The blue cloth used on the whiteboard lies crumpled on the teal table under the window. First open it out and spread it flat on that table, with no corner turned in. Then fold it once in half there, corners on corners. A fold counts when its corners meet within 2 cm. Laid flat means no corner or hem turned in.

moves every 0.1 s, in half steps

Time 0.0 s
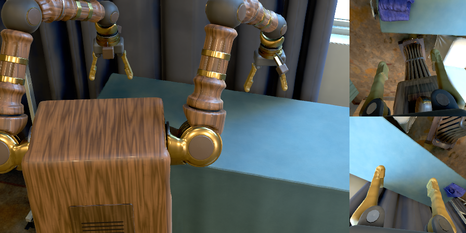C539 R565750594499600500400499495100e526655538 L447742598500600500600500505100e405658538

R497500496 L498500495
R500502496 L500500496
R500510496e502530530 L500508496e503534531
R502522496e502542530 L500522496e503548531
R502534496e502558530 L500536496e504562530
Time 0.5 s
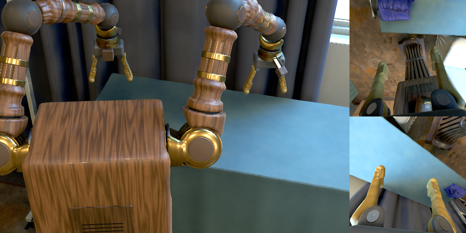C539 R565752594499600500400499495100e526656539 L447744598500600500600500506100e405659538

R502546496e502568530 L499548497e503572531
R500558496e503574533 L499558497e505578532
R499564497e504576534 L499564497e505580532
R499560497e503576533 L500560496e505578532
R499556497e502574530 L502556496e503578531
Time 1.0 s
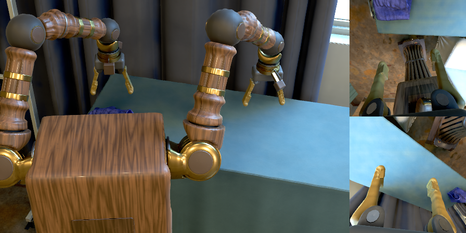C539 R565765594499600500400499495100e527667539 L446757598500600500600500506100e405670538

R500552496e500572530 L502552496e503576529
R500552496e500572530 L500552496e503576529
R502550496e500572530 L499550497e503576529
R501552498e500572530 L499552497e503576529
R499548497e501572528 L499550497e503574529
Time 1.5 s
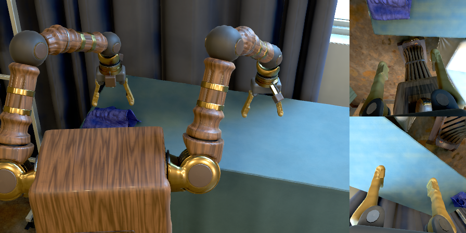C539 R565776594500600500400500495100e527678539 L447768598500600500600500506100e405682538

R499550497e501570528 L500552496e503574529
R500550496e501570528 L500552496e504574527
R500552496e501572528 L500552496e504574527
R500552496e501572528 L499550497e504576527
R499552497e501572528 L499550497e502576526
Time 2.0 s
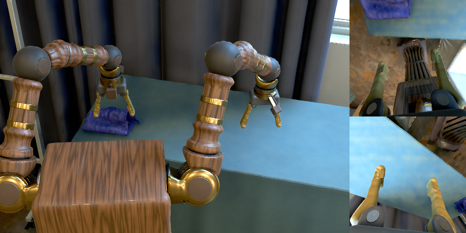C539 R565787594499600500400499495100e527690539 L447779598500600500600500506100e405693538

R499552497e501572528 L499552497e501576528
R501552498e501572528 L500554496e503576529
R502552496e501572528 L500552496e504574527
R502546496e497570526 L500546496e503572524
R500536496e497564523 L500534496e501568523
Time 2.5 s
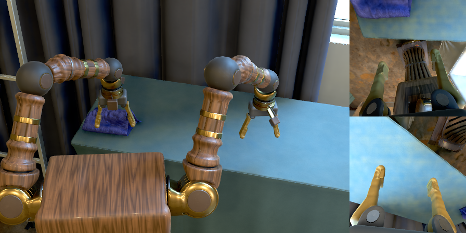C539 R565798594499600500400499495100e527701539 L447790598500600500600500506100e405704538

R499520497e497548523 L499522497e501552523
Le502536526
hold
hold
R486500501500508504460 L495498497504504497460
R468500508499518511460 L488498496507512495460
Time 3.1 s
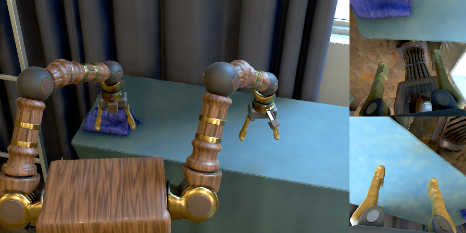C539 R565800594499600500400499495100e526705539 L446792598500600500600500505100e404708538

R439500517497536519460 L476494498514522491461
R412500525495550527460 L466492500519530490500
R391498534493562535467 L456490501524536486500
R380498537492568539500 L453490499525540484500
R376498540492570541500 L452488501526542485500
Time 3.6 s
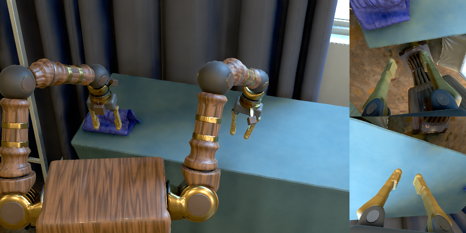C539 R550800599483599499405484526031e522706543 L440791599508599511599494487058e392704534

R374498539492572541500 L453488499526544485500
R373498541493572542500e474522536 L453488499526544485500
R373500541493572542500 L453488499527544483500
R374502543493572542500 L454490500527542483500
R375506542493572542500 L457490500525542484500
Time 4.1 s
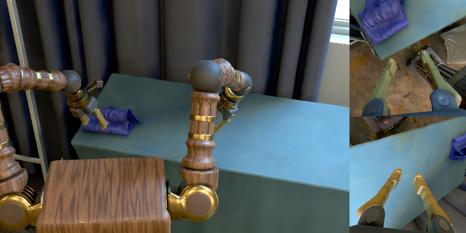C539 R521800609455589511442462572030e517707545 L429789599527593525587488452058e371704529

R377508543493574542500 L460490499525542484500
R377508543492574539500e471518528 L460490499525540484500
R379508544492574541500e470520527 L460490499526540485500
R379510544494572540500e469522529 L460488499526540485500
R382512545494570540500 L461488497525540486500
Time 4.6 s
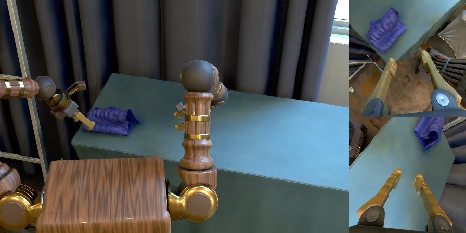C539 R495802619443575534498458591030e511707545 L421787600546583531567490427058e348714526

R387514546493566537500 L462488498524538486500
R395520548494558533500e466536545 L468492496521534486500
R404526548495550527500 L474494497517530489500
R411530547496540520500 L481494497515526490500
R421532546498532517500 L486494497514522491500
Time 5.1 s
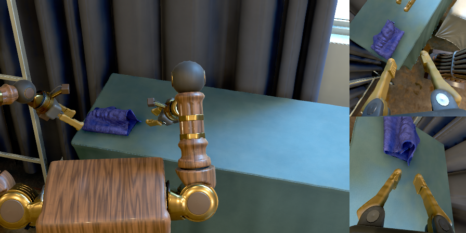C539 R474807630445565553543467584030e504711549 L415785600560574529547497412058e332729525

R437528536498524512500 L490494497510516494500
R454520525500516509500 L493496496507510495500
R475512514500510504500 L496496495504506497500
R487504502501504503500
L499498497
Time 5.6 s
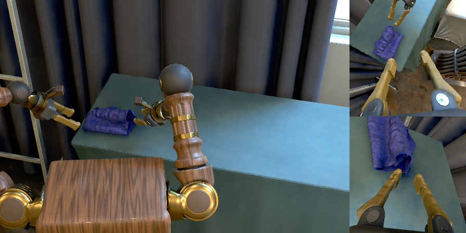C539 R465811636448562559554471579030e497716553 L413785600565571528539500408058e328734524

hold
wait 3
L500498496
R499498493 L499498493
hold
L501498494
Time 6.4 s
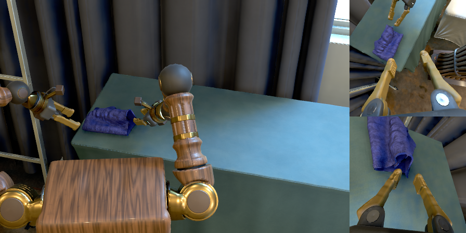C539 R464811636448562559554471579030e496715553 L413785600565571528539500408058e328734524

hold
L500498496
hold
hold
R489502503
R478508511
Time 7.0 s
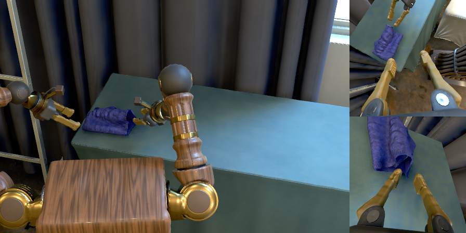C539 R464811636448562559554471579030e496716553 L413785599565571528539500408058e328734524

R469518520
R466526525
R471528525
R475526521
R483518514
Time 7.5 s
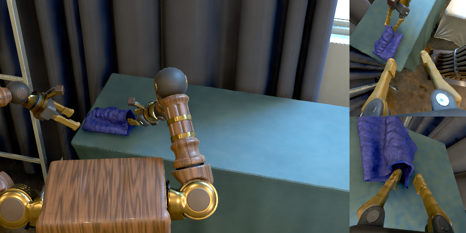C539 R458816642448562559554471579030e493721558 L413785599565571528539500408058e328734524

R488510505
hold
hold
R498500495
R498500495500500500470
hold
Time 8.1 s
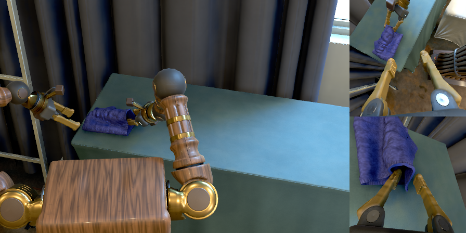C539 R457817643448562559554471579030e492723559 L413785599565571528539500408058e328734524

R498500495
hold
hold
R498500495
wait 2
R498500495
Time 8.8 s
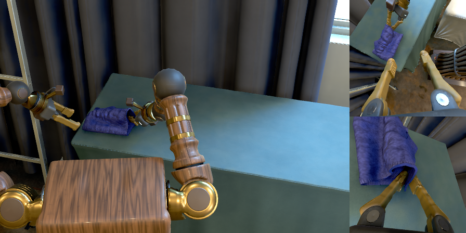C539 R457817643448562559555471579002e492723559 L413785599565571528539500408058e328734524

hold
hold
hold
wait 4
Re531522526
Re555522532
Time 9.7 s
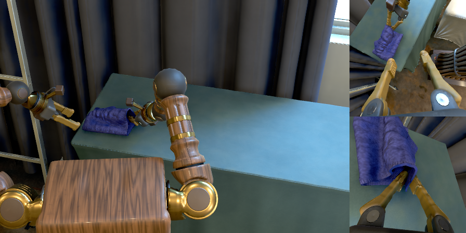C539 R457817643448562559554471579002e493723559 L413785599565571528539500408058e328734524

Re572524535
R499498493e575526534
R498490492e563522527
R497478489e550514518
R496456486498498499500e549502506
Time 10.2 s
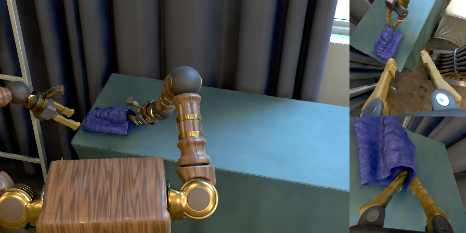C539 R457815643448562559555471578002e503722561 L413785599565571528539500408058e328734524

R494438481497498496500e563492498
R495418472493496487500e605496495
R497400469493496480500e645514501
R504380472493498471500e656532509
R505374462489498467500e629536510
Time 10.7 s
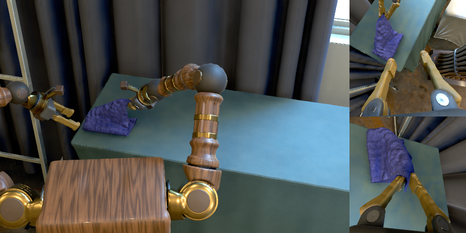C539 R457796639456570556550468580002e520717556 L413785599565571528539500408058e328734524

R506372455486496463500e571524507
R503372452484494462500
R500374450482494461500
R500374450482494461500
R502374451482494461500
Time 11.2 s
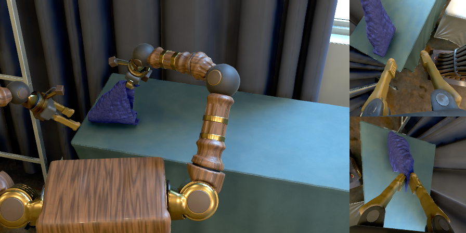C539 R458769631476585547539464585002e528714551 L413785599565571528539500408058e328734524

R502374451482496461500
R503374452484496462500
R503376452483496464500
R505380453485496465500
R506390455486496467500
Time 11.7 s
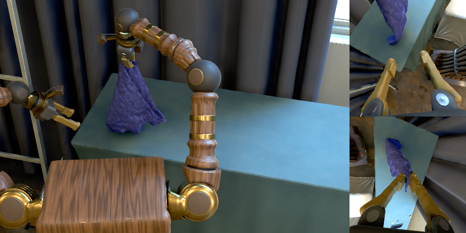C539 R459743622498593537528465589002e515708547 L413785599565571528539500408058e328734524

R504412463489496474500
R503438470492498482500
R503466481495498488500
hold
hold
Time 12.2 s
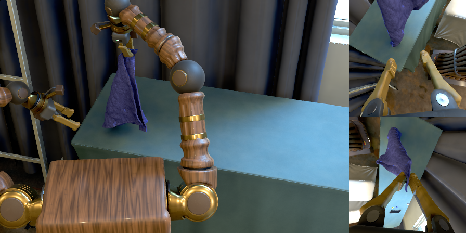C539 R460732618508594533523466591002e504707545 L413785599565571528539500408058e328734524

hold
hold
hold
hold
hold
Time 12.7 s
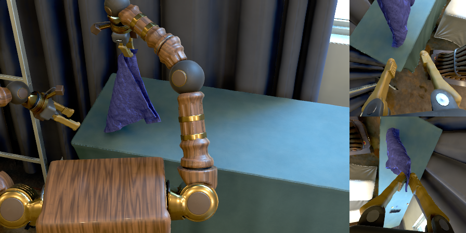C539 R460732618508594533522466591002e504707545 L413785599565571528539500408058e328734524

R502502496
hold
hold
hold
hold
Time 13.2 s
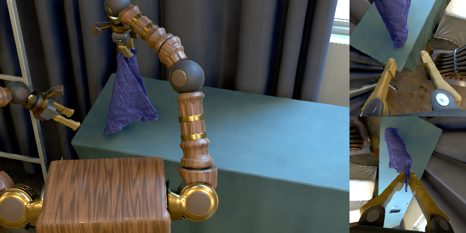C539 R460733618508594533522466591002e504707545 L413785599565571528539500408058e328734524

hold
hold
hold
hold
hold
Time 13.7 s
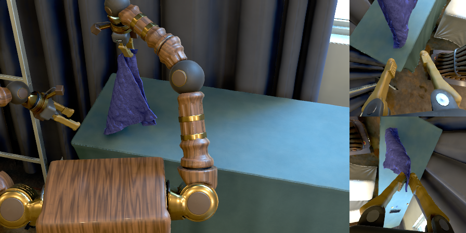C539 R460733618508594533522466591002e504707545 L413785599565571528539500408058e328734524

hold
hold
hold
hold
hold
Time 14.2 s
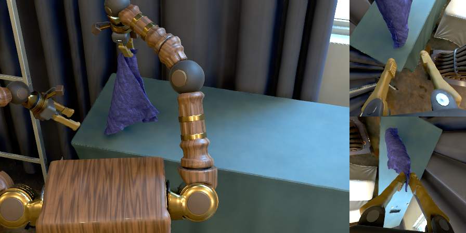C539 R460733618508594533522466591002e504707545 L413785599565571528539500408058e328734524

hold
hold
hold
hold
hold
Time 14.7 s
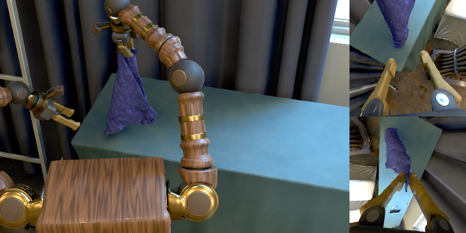C539 R460733618508594533522466591002e504707545 L413785599565571528539500408058e328734524

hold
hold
R498500495501504503500 L498498495
R492500493501510507500 L495498493500496500500
R484500491500520513500 L490498490500494500500
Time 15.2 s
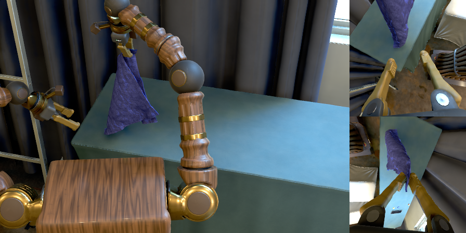C539 R459732618507594533526466590002e504707545 L413785599565571528540500408058e328734524

R477500488498530520500 L485498485502492501500
R469500486499540527500 L480496482502488501500
R462500486499548531500 L476496480500486500500e493506492
R456498485500554534500 L473496479500486500500e492508489
R453498486501556537500e468516512 L473498479500486500500e491506488
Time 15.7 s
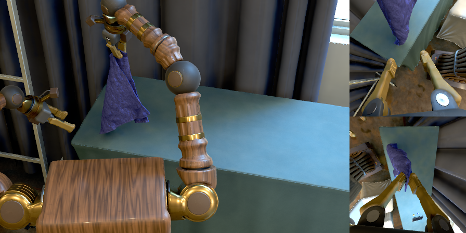C539 R451732617499595531559476577002e501708545 L408784596562570534548500412058e326734518

R455498487501558537500 L473498479500484500500e493502487
R457498488501558539500 L474496477500484500500e495500488
R456498492500558538500e481522526 L478496477500484500500e498496487
R455498499500558538500e481526531 L480496478500484500500e500494491
R458498507500558538500e479532539 L485496478499482502500e503494495
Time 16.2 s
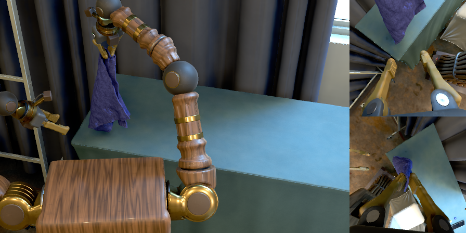C539 R442732616487593534589496546002e500707544 L404784592558570541558500418058e323735510

R459498512500558538500e476532537 L487496482499482502500e504494497
R460498515501558537500e471530532 L487496482500480500500e504494500
R462498516501556537500 L489496483500482500500e504494502
R465498515501550532500 L491496484500484500500e504494505
R471498512500544530500 L494498485500486500500e504496509
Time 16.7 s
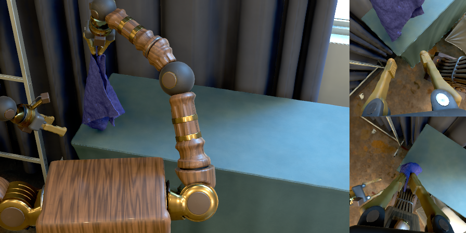C539 R434731620478589541598520508002e497708545 L401783589552570548568500426058e322735504

R479498509499532522500 L495498488500488500500e503498515
R486498504500524516500 L497498489e503500520
L498498492e504498522
R499500497 Le507496524
hold
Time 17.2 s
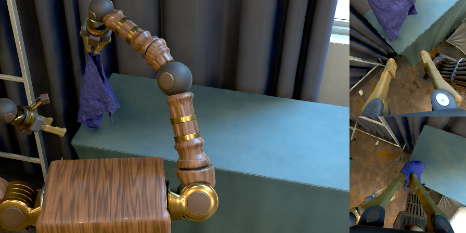C539 R431731621476587544596529495002e496708545 L401783588550570550571500429058e321736503

hold
hold
hold
hold
hold
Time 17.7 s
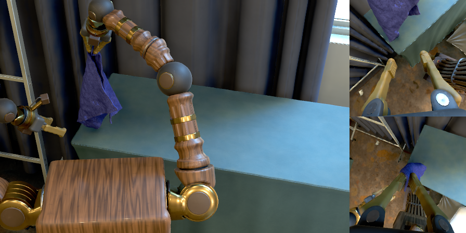C539 R431731622476587544596528495002e496708545 L401783588550570550571500429058e321736503

hold
hold
hold
hold
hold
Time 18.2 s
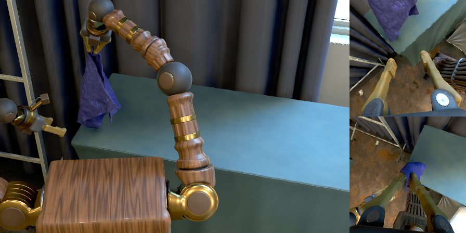C539 R431731622476587544596528495002e496708545 L401783588550570550571500429058e321736503

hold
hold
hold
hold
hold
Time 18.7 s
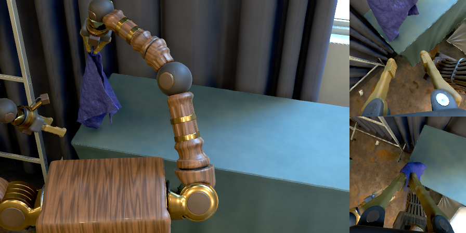C539 R431731622476587544596528495002e496708545 L401783588550570550571500429058e321736503

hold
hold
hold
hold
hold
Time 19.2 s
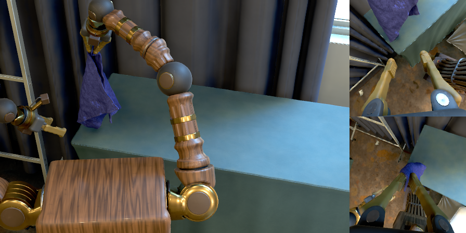C539 R431731622476587544596528495002e496708545 L401783588550570550571500429058e321736503

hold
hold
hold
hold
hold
